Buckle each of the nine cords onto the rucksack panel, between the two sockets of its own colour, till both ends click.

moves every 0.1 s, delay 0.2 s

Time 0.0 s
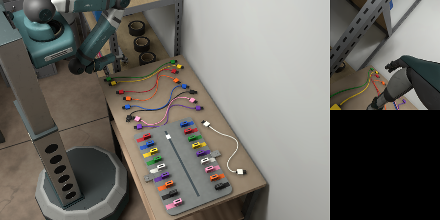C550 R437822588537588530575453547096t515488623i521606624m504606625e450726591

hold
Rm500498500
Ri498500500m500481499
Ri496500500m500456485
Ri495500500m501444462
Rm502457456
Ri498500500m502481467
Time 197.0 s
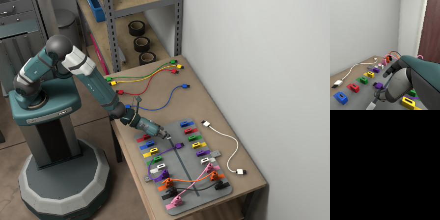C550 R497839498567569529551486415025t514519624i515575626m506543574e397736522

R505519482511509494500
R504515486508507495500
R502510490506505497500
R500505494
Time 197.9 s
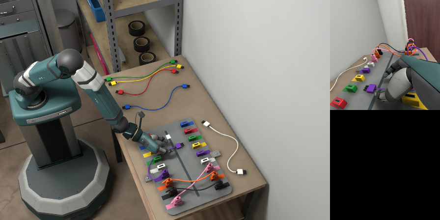C550 R500849488578555530535500406025t514519624i515575626m506543574e406747515

R518513507500497500500
R519514508
R516511507500498500500
R512508505499498500500
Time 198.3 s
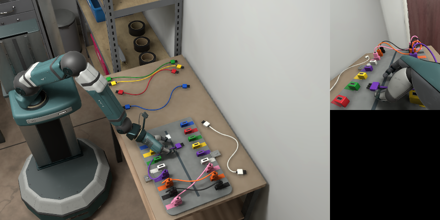C550 R505853491577555531537500407025t514519624i515575626m506543574e410751515

R506504503
hold
hold
Rt500504500i500493499
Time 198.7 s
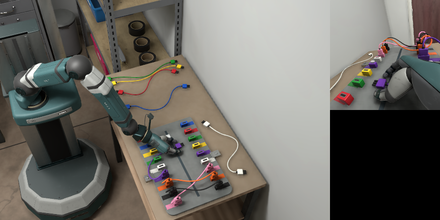C550 R511856493577555533540500408025t515519624i515575626m506544574e413755516

hold
hold
Rt499504500i500496500
Ri500496500
Rt499503500
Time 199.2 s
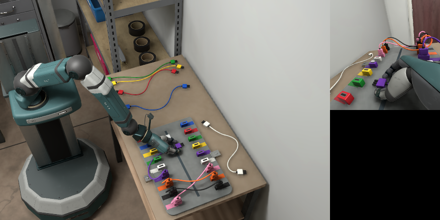C550 R511857493577555533540500408019t516522624i515569625m506544574e413755516

Rt499504500i500495500
Rt499504500
Rt499504500i500496500
Rt499505499i500495499
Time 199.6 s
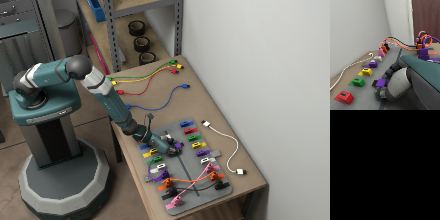C550 R510857493577555533540500408015t516525624i515566625m506544574e413755516

Rt500518495i502483494m500500498
Rt502529489i505472488m500500497
Rt503532487i506469486
Rt503532487i506469486m500500497
Rm500500497
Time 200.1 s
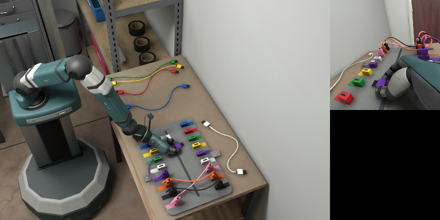C550 R510856493577555533540500408011t516528624i515563625m506544572e413755516

Rm500500497
Rt502529489i505471488m500500497
R501494499499500501500t503531487i506469485m500500497
R501484499498499502500t502529489i505471487m500500497
R502475500494497503500t501521493i503478492m500500497
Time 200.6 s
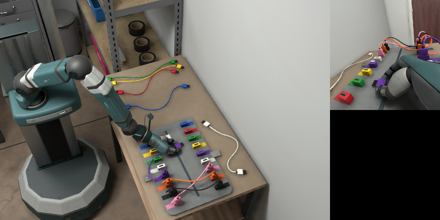C550 R510856493576555533540500408010t516529624i516563625m506544568e413755516

R504472499490494505500t500514496i502485495m500500497
R506475499487493506500
R507481499486492507500t501514496m500501498
R507485499485491507500t501515496
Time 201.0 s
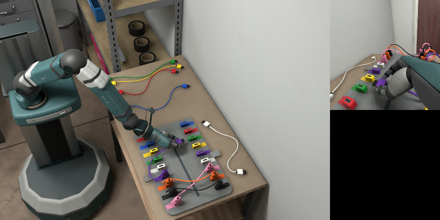C550 R512847492571563531546492411011t516528624i515563625m506544564e409749517

R507487499485491507500
R507489499486491507500
R507489499486490507500
R507489499485490507500
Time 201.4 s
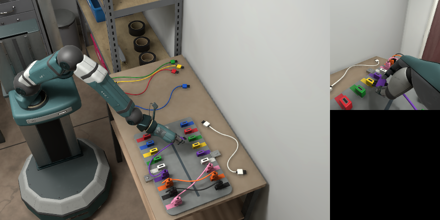C550 R514841492560576524558479422012t516528624i515563625m506545562e406745518

R507489499486490507500
R507490500486490507500
R507492500486490507500
R508493499486490507500
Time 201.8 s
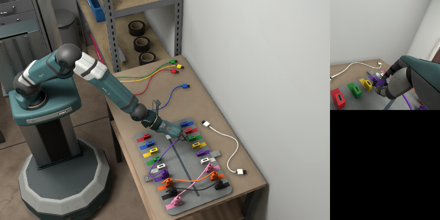C550 R517837491548587514572471437012t516528624i515563625m506545562e405744519

R508493499486489507500
R508494499486489506500
R509495499486489506500
R509497499487489506500
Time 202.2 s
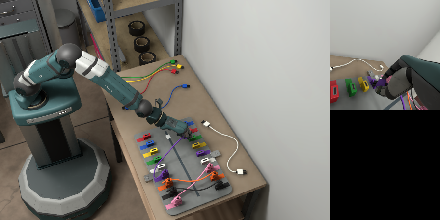C550 R520834490537593502584468456012t516528624i515563625m506545562e406744520

R509498499487489506500
R509499498487489506500
R510500498487489506500
R511500498486488506500
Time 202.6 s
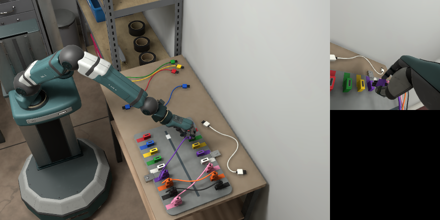C550 R523833489529595488592469477012t516528624i515563625m506545562e408746520

R511501498486488506500
R510501498487488506500
R510501498487489506500
R510501499487488506500
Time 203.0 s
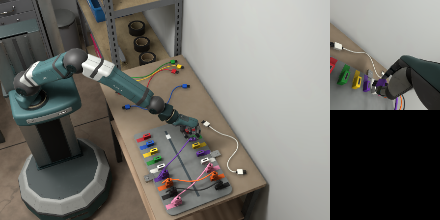C550 R528833487523593473597476499012t516528624i515563625m506545562e411751520

R510502499487488506500
R510503498487488505500t502519494i503482494
R509504497487488505500t502517495i503484495
R509508498488489505500t502516495i503485495
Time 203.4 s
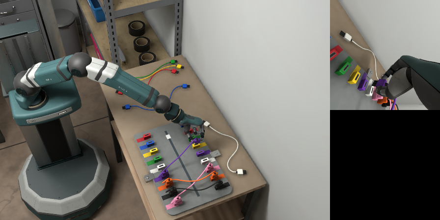C550 R532834486521589459597487521012t516528624i515563625m506545562e414755520

R508514498490490505500t501515496
R505518499493493503500i502485495
R502519499
R500514500499499500500
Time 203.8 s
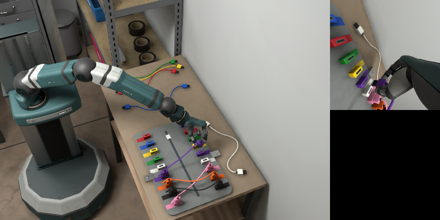C550 R536838484522582448593499537011t516528624i516563625m506545562e418762520

R500507500
hold
hold
hold
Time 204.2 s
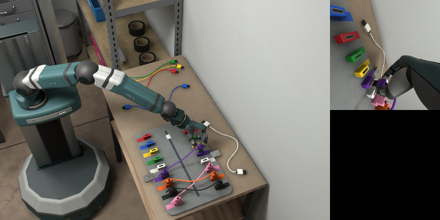C550 R536843484522581447592500539011t516528624i516563625m506545562e420765519

hold
R499501500
R499502500
R499503500
R500503500
R500503500
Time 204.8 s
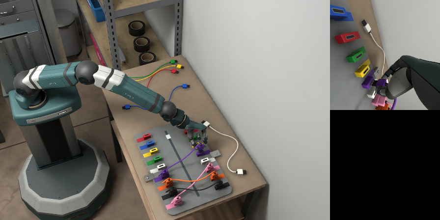C550 R536844484522582447592500539011t516528624i516563625m506545562e420765519

R500503500
R499503500
R500503500
R500503500500500499500
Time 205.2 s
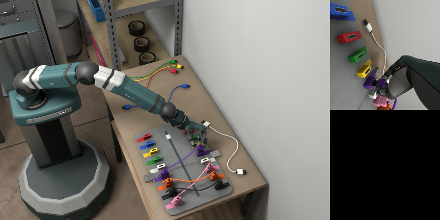C550 R536845484522582447592500539011t516528624i516563625m506545562e420766519

R499504500500501498500
R499504500
R499504500500500499500
Rt503519495i503482494
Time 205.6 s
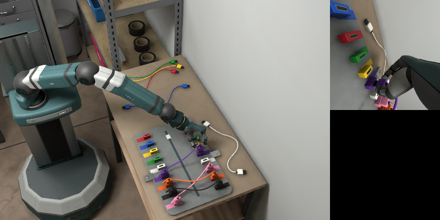C550 R536847484524581447592498538011t516528624i516563625m506545562e420766519

Rt503522493i503479492
Rt504525491i504476490
Rt504528489i505473488
Rt504531488i506470487
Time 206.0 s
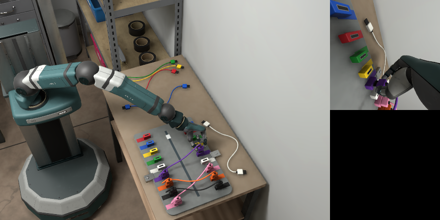C550 R536847485524581446592498538011t516528624i515563625m506545562e420766519

Rt504532487i506469486
R500503499
R500505498500501500500
R500507498500501499500
R500509498500501499500
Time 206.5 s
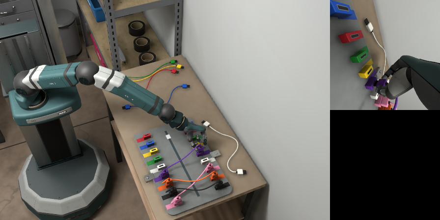C550 R536847484524581446592498538010t516529624i515563625m506545562e420766519

R500511498500501499500
R500510499500501498500
R499512499500501498500
R500514499500501499500
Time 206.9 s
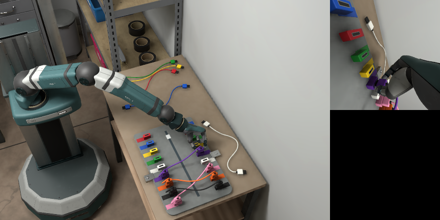C550 R536848484526580446593495537010t515529624i515563625m506545562e420767519

R500516498500501499500
R500517498
R500518498501500500500
Rt505531487i506468485
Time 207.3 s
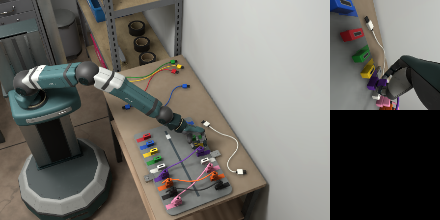C550 R536849484529579446593491537010t514529624i515563625m506545562e420767519

hold
hold
hold
R500509499t505526490i505472488
